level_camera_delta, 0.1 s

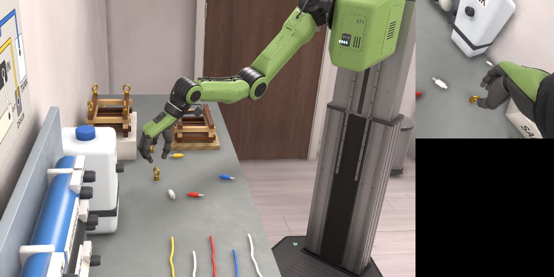R -123 703 1321, 0 100 0, -89 0 -45, 30, tips 15 24 125, 24 69 126, 6 69 126, -10 40 66. Base. Camera 784, 2 43 90, 100 -5 0

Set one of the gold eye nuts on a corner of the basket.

R500504499500500500500t500500500i500501500m499500500r500500500 B500500500
